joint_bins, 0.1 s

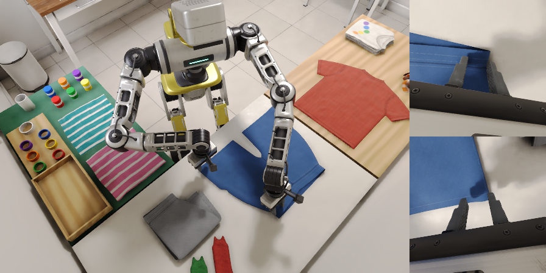R joints 71 30 -82 105 -106 93 -131, 401 -79 41, 0 0 -100, 43 -90 0, 36. L joints 85 7 -106 40 84 -67 63, 652 138 31, 28 13 -95, 43 -90 0, 35. Torso joints 333. Base. Camera 864 -177 1061, -50 12 -86, 29 96 -3

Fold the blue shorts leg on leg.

126 127 127 127 126 126 127 83 127 127 128 126 128 129 127 82 128 128 128 128
